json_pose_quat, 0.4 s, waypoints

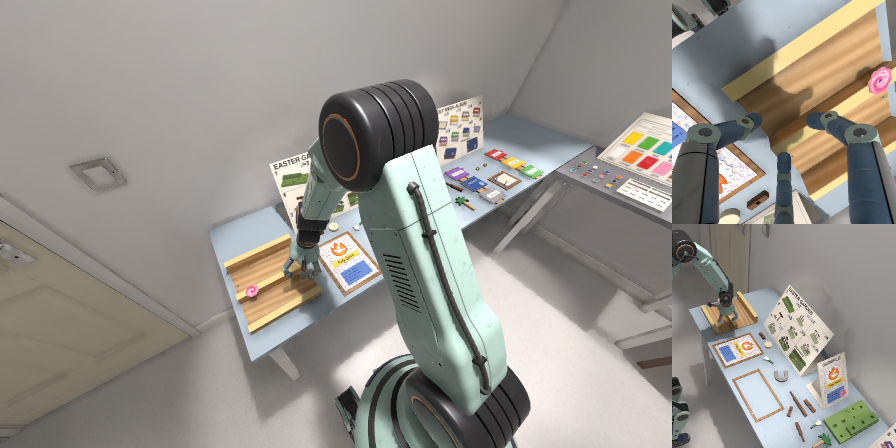R 433 89 74, 6 22 -97, 84 52 17, 57, tips 0 -36 146, 32 18 146, -31 18 146. Base. Camera 40 172 734, 58 -32 -75, -48 -88 0
{"arm": {"position": [0.433, 0.089, 0.074], "rotation": [0.026, -0.478, -0.871, -0.110], "gripper": 0.057, "thumb": [0.000, -0.036, 0.146], "index": [0.032, 0.018, 0.146], "middle": [-0.031, 0.018, 0.146]}, "base": [0.000, 0.000, 0.000]}

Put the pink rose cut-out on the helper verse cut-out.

{"arm": {"position": [0.456, 0.245, 0.075], "rotation": [0.084, -0.466, -0.866, -0.160], "gripper": 0.058, "thumb": [0.000, -0.037, 0.147], "index": [0.032, 0.019, 0.147], "middle": [-0.032, 0.019, 0.146]}}
